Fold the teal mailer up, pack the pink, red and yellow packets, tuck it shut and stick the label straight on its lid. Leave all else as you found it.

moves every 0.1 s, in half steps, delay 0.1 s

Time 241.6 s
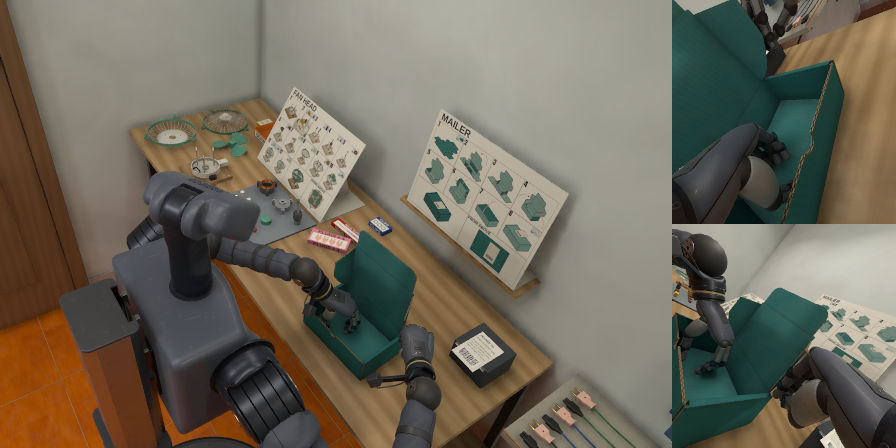C542 R566771453506580560508440579000t511543619i524544623m503550625r487551622l472553610e540756330 L529796483499600500400499503029t514477624i521433625m504432624r487430621l473428609e437764524

R488504445498534501500 Lt501493499i500501500
R490504448498536501500t500495501i499502501m500499500 Lt501495499m500499500
R493504449497536502500t502515495i498491497m500495498 Li500500501
R498504462497526502500t505530486i497482492m500491495
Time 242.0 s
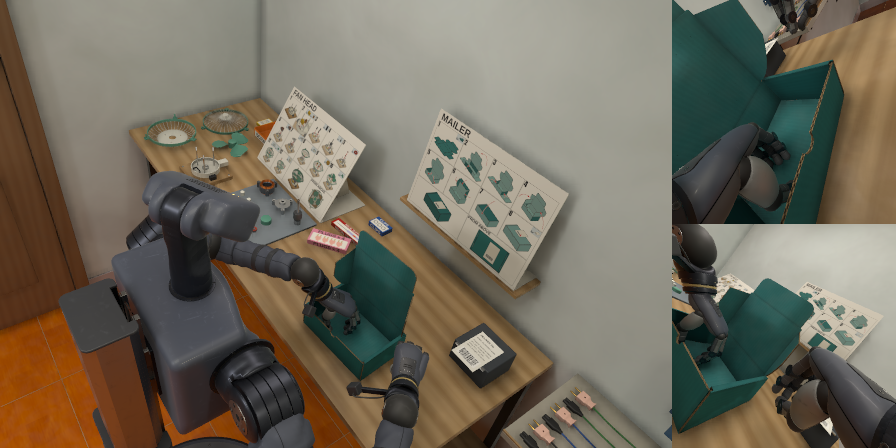C542 R563771442519580557525440576000t512536621i523550625m504549625r487551622l472553610e522763322 L529797483500600500400500503029t514477624i520433624m504432624r487430621l473428609e437764524

R503504483t506533483i497481489m501491494 Lt502491499i500502500
Rt505523488i499486492m501492495 Lt502488499i500503500m500502500
Rt505514493i501490495m502494497
Rt504506497i503497499m502495498 Lt502488498
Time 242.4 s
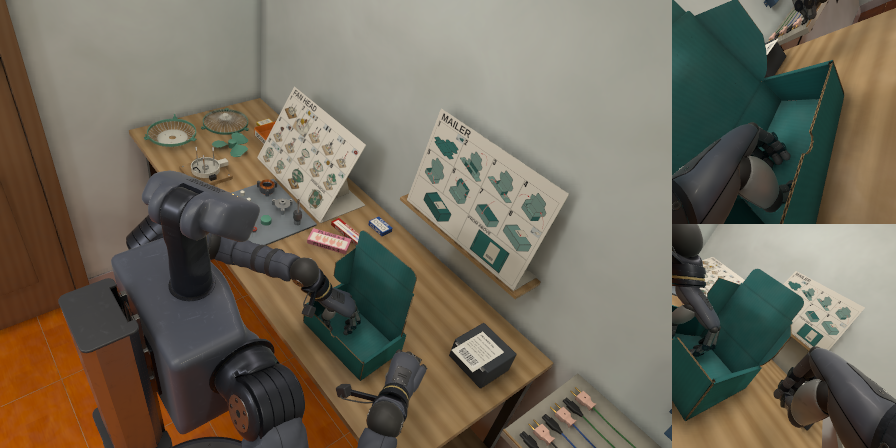C542 R563771438523581554532441574000t510545618i518544623m502550625r487551622l472553610e518764321 L529796483500600500400500503029t514477624i520433625m504433624r487430621l473428609e437764524

Rt503498500i505501501m502498499 Lt502490499m500499500
Rt502490502i505505502m501500500 L504502502500500500500t502492499i501502500
R505504504t500489502
Rt500491502 L504504502
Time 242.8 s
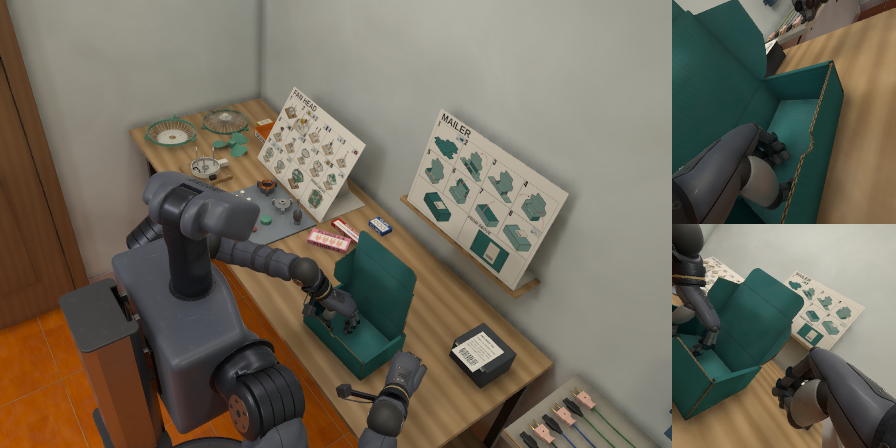C542 R563771438523581554532441574000t512540619i523548625m504550625r487551622l472553610e518765321 L529796483500600500400500503021t515470623i521434625m504432624r487430621l473428609e437764524

Rt501497501
Rt502500501i499499500
Rt502501502
hold
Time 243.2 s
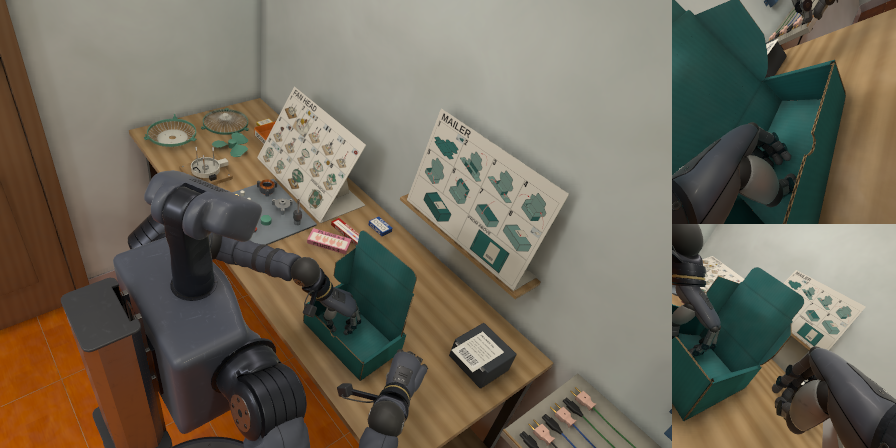C542 R563771438523581554532441574001t513534621i523550626m504550625r487551622l472553610e518765321 L529796483500600500400500503020t516468623i521434625m504432624r487430621l473428609e437764524

Rt501501501i499499500
Ri499499500m500499500 L500500500
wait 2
Rt501501501i499500500
Rt502511498i499495498m501498499 Li500499500
